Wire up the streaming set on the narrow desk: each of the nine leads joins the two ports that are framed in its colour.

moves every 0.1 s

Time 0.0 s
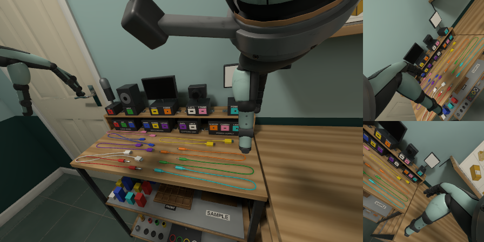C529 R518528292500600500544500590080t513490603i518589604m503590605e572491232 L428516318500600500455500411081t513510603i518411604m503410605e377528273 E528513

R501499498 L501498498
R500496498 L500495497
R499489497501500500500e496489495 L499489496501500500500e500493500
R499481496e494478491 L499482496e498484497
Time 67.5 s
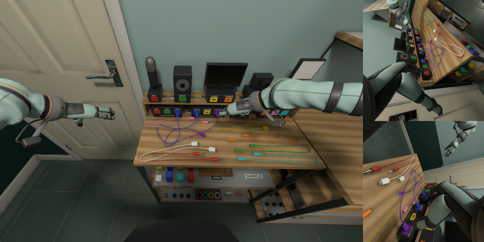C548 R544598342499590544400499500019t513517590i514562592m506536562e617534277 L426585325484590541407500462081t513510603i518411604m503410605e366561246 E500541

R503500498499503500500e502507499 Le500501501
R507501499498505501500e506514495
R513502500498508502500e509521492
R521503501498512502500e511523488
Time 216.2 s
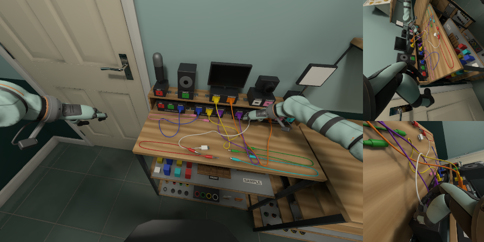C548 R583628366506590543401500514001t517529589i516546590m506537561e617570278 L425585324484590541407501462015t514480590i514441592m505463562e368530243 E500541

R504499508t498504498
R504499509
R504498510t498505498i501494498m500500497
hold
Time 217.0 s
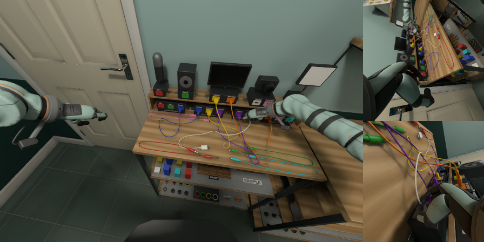C548 R583628367506590543401500514000t518529589i517544590m506537555e615570279 L425585325484590541407500462015t514480590i514441592m505463562e368530243 E500541

R502500503t498510496i500491496
R503499502t500511495i502491496
R502499500t500512494i502490495
R501499499i501489494
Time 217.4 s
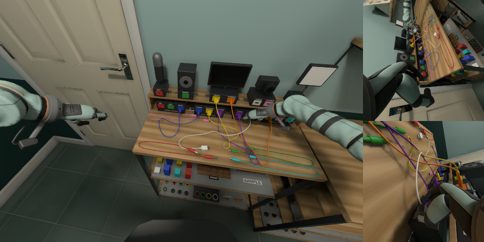C548 R583628366506590543401500514000t516530590i516544591m506537554e616570277 L425585324484590541407500462015t514480590i514441592m505463562e368530243 E500541

Rt500508496i501493496m500500502
Rt499502499i500502499m500498503
Rt499498501i499507501m500500505
Rt499497501i499508501m500500504
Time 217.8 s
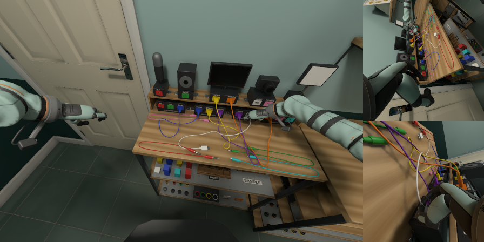C548 R583628366506590543401500514000t516530589i516545590m506536556e616570277 L425585324484590541407500462015t514480590i514441592m505463562e368530242 E500541

Rt499496502i499508502
R500499500t499496501i499507501m500500502
Rt498496501m499500503
R500497500i499503501
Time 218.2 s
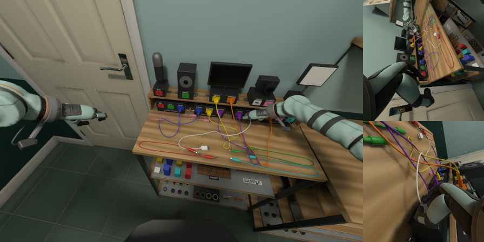C548 R583628366506590544401500514005t516527590i515554591m506536561e616570277 L425585324484590541407500462015t514480590i514441592m505463562e368530242 E500541

R500489497i500499500
R498482495t497493501i499502500m500500501
R488483498500501500500i500502500
R479488503500503500500t500497500
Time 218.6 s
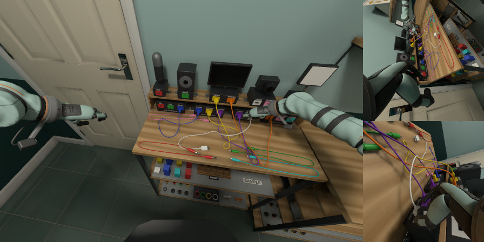C548 R582624364507590544401500515010t514523591i514555592m505536562e618566276 L425585324484590541407500462015t514480590i514441592m505463562e367529242 E500541

R474495506500503500500t501500500
R475500508500503500500
R484508508
R494514506
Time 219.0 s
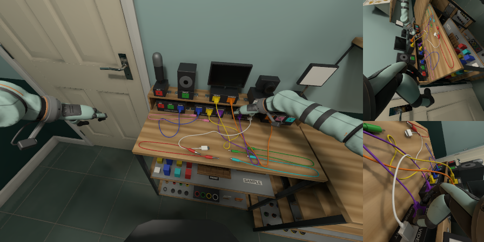C548 R572624368509590543402500519012t514522591i515557592m505536563e614567280 L425585324484590541407500462015t514480590i514441592m505463562e368529242 E500541

R499513503
R501509500e496504504
R501504499
hold
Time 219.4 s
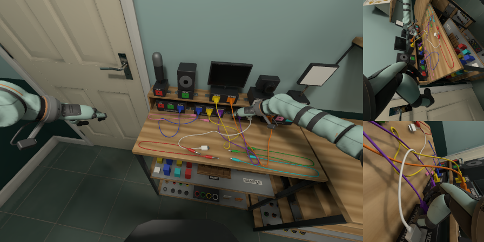C548 R571628369509590543402500519011t514523591i515557592m505536563e612569281 L425585324484590541407500462015t514480590i514441592m505463562e368529241 E500541

hold
Rt500504500i500495500
hold
Ri500495500
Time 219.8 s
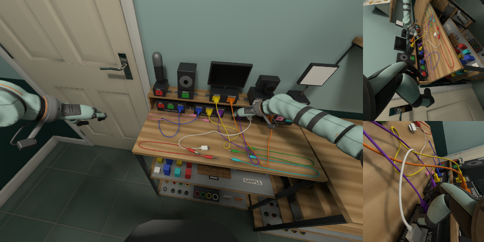C548 R571628369509590543402500519006t514526591i515553592m505536563e612569281 L425585324484590541407500462015t514480590i514441592m505463562e368529241 E500541

Rt501503500i501494500
Rt501500500i500499500
Rt500503497i501494496m500500499
Rt501510494i502489493m500500497
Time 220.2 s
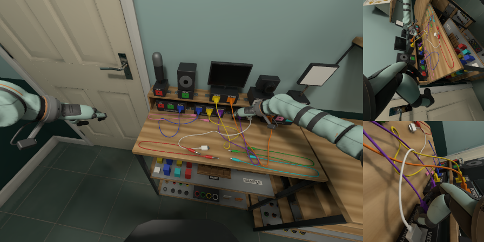C548 R571628369509590543402500519005t515526591i515551592m505536562e612569281 L425585324484590541407500462015t514480590i514441592m505463562e368529241 E500541

Rt502515491i504485490
Rt502514493i503486492m500500497
Rt502515493i503485492m500500497
hold
Rm500500497
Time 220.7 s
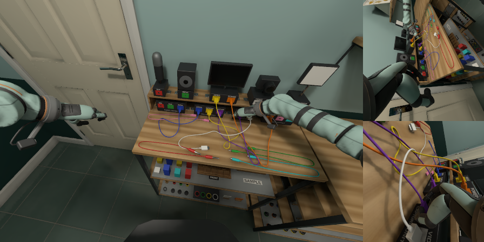C548 R571629369509590543402500519003t514527590i515549591m505536558e612569281 L425585324484590541407500462015t514480590i514441592m505463562e368529241 E500541

Rt502515492
hold
Rm500500498
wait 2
R500498498m500501498
R500498497
R499498496
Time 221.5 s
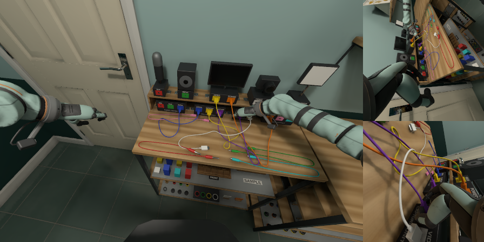C548 R571628369509590543402500519003t514527590i515549591m505537553e613569281 L425585324484590541407500462015t514480590i514441592m505463562e368529241 E500541

R499498495
hold
hold
hold
hold
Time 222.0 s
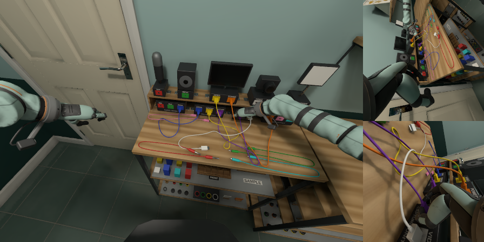C548 R571628368508590543402500519003t514527590i515550592m505537553e613569280 L425585323484590541407500462015t514480590i514441592m505463562e367529241 E500541

hold
R500498498
hold
hold
hold
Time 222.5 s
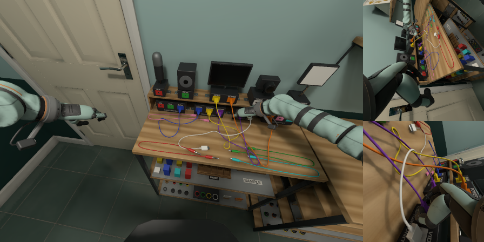C548 R571629369509590543402500519003t514527590i515550592m505537553e613569281 L425585323484590541407500462015t514480590i514441592m505463562e368529241 E500541

R500498499
hold
R500498498
hold
R500498499
hold
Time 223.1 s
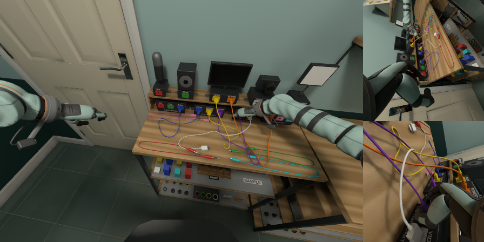C548 R571629369508590543402500519003t514527590i515550592m505537553e612569281 L425585324484590541407500462015t514480590i514441592m505463562e368529241 E500541

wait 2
Rt503512494i502488493
Rt501505498i501495498
Rt500499500i499500500
Rt499499500i498501500
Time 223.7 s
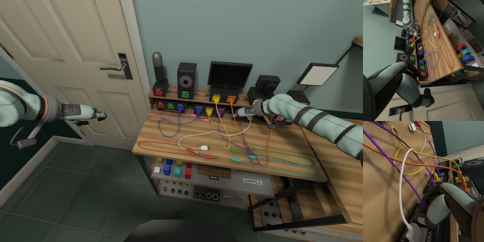C548 R571628369508590543402500519005t515526590i516550592m505537553e612569281 L425585324484590541407500462015t514480590i514441592m505463562e367529241 E500541

Rt499498500i499502500
Rt500498499i500502499
Rt500495499i500505499m500500501
Rt500495500i499505499m500499505
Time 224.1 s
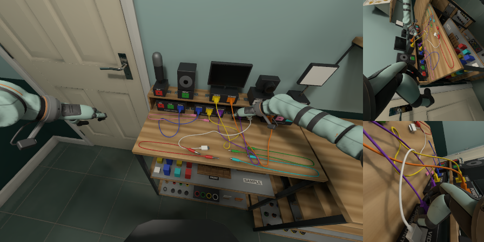C548 R571628369509590543402500519009t514524589i515554591m505537553e612569281 L425585324484590541407500462015t514480590i514441592m505463562e368529241 E500541

Rm500500505
Rt500496501i499501500m500500505
R501498497t500496501m500500505
R500493489t500496501
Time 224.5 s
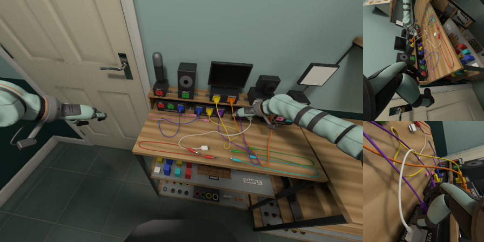C548 R571628368509590543402500519012t514522590i514557591m505537560e613569281 L425585324484590541407500462015t514480590i514441592m505463562e368529241 E500541

R498486479t500496501m500500503
R496477470t500497501
R493470466t500498500i500504500m500500501
R486466469500505501500t500499500
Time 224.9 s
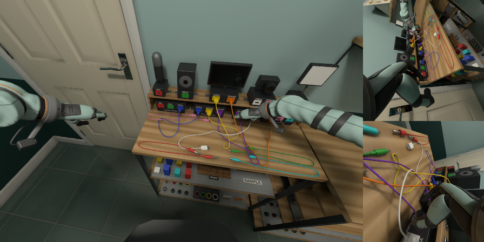C548 R569618356509590544402501520017t514518591i514558591m505537562e620561274 L425585324484590541407500462015t514480590i514441592m505463562e367529242 E500541

R479465474499512501500
R475468479499518500500
R473473483499522500500t500501500
R473475485499525501500
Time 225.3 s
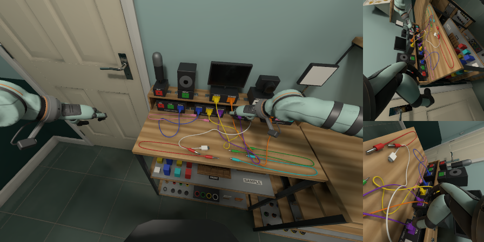C548 R560607348520590539410501543018t514518591i514560591m505537562e623550272 L425585324484590541407500462015t514480590i514441592m505463562e368529242 E500541

R473476486500526501500
R471481485500526500500
R469486484500526500500
R468496483500526501500
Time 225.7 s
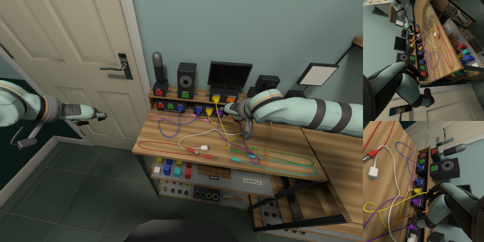C548 R546599341534590527436501577017t514519591i514561591m505537562e616551281 L425585324484590541408500462015t514480590i514441592m505463562e368529242 E500541

R468505484500526501500
R470513485500526500500
R473518485500526499500e455511534
R476520486500526499500e453508530
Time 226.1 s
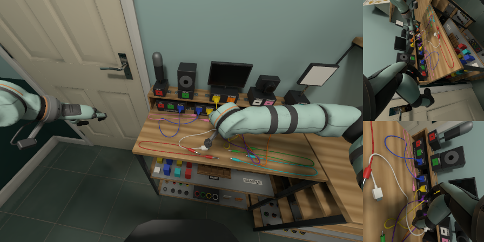C548 R533606333542590512470501595017t514519591i514561591m505537562e599556296 L425585324484590541408500462015t514480590i514441592m505463562e368529242 E500541

R477521488501524500500
R480523490501520500500
R484524491500515500500
R489525492500509500500
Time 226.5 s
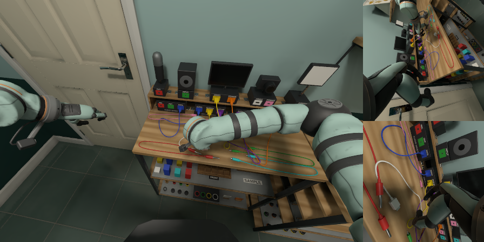C548 R525617329544590501497500600017t514519591i514561591m505537562e581559304 L425585324484590541408500462015t514480590i514441592m505463562e368529241 E500541

R494525494
R498521497
R500515498
R501508498
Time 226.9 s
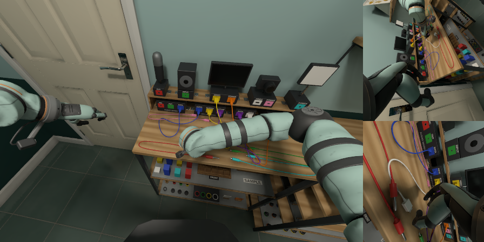C548 R524625328544590500498500600017t514519591i514561591m505537562e577565304 L425585324484590541407500462015t514480590i514441592m505463562e368529241 E500541

hold
hold
hold
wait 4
R500508500t500501500i500499500
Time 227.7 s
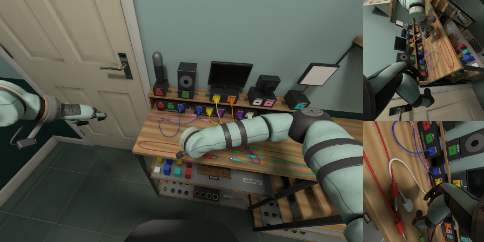C548 R524626328544590501498500600017t514519591i514561591m505537562e578566304 L425585324484590541407500462015t514480590i514441592m505463562e368529241 E500541

R499518501501500501500t500502499i500498499
R499521500t500501500i500499500
R500519500
R501514499
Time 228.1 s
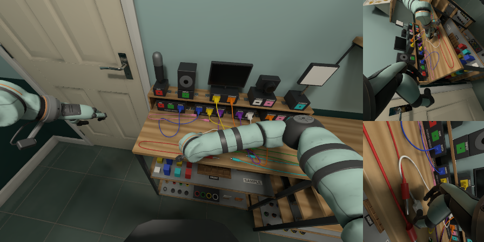C548 R523634329544590501498500600015t514520590i514559591m505537562e576572302 L425585324484590541407500462015t514480590i514441592m505463562e368529241 E500541

R501509499
R501504499
hold
hold
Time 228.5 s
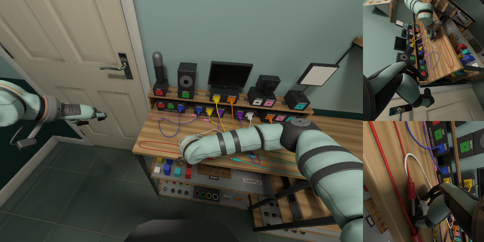C548 R523637329543590501498499600015t514520590i514560591m505537562e576574302 L425585324484590541407500462015t514480590i514441592m505463562e368529242 E500541

Rt501501500i500498500
Rt501504500i500495500
hold
hold
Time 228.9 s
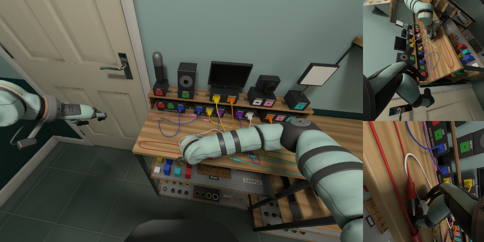C548 R523637329543590501498499600011t514522590i514557591m505537562e576574302 L425585324484590541407500462015t514480590i514441592m505463562e368529242 E500541

Ri500496500
Ri500496501
Rt500502501i500496501
Rt500499500i500499500
Rt500502499i500498499m500500499
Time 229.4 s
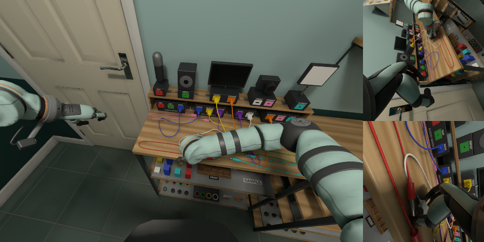C548 R523637329543590502498499600009t514523591i515554591m505537562e576574302 L425585324484590541407500462015t514480590i514441592m505463562e368529242 E500541

Rt501505497i501496497m500500497
Ri501495498
Rt501506498i501494498m500500497
Rm500500497
hold
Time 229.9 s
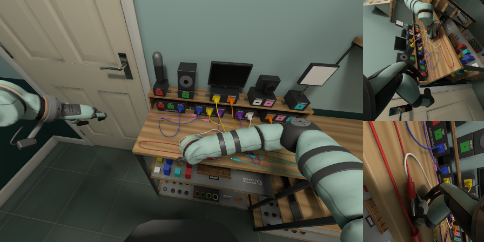C548 R523637329543590502498499600008t515525590i515554591m505537558e576574302 L425585324484590541407500462015t514480590i514441592m505463562e368529242 E500541

Rm500500497
R502499499t500507497i501492497
R507493498t501513495i502487494m500500498
R515486498t502517492i503484491m500500498
R524478498t501513494i502487493m500500498
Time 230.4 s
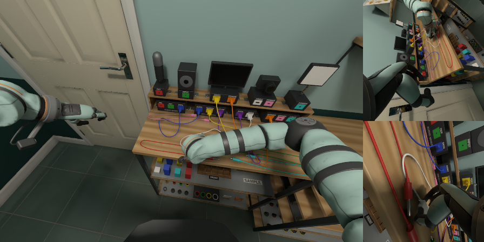C548 R526634329543590501498499600007t514525590i515553591m505537555e580572301 L425585324484590541407500462015t514480590i514441592m505463562e368529241 E500541

R532473498500498500500t501509497i502491496m500500498
R534471497499490500500m500501498
R533471497499480500500t501511496i502489495
R534472496500476500500t501512494i502487493
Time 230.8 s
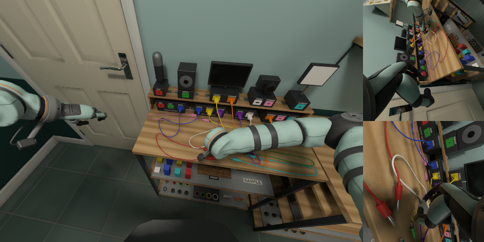C548 R540623328542590507482500598008t515525590i515553591m505537553e598562296 L425585324484590541407500462015t514480590i514441592m505463562e368529241 E500541

R535473496500475500500t501514493i502486492
R536475494500475500500t501516492i503484491
R537477494500474500500t502518491i504483490
R538479496500474500500
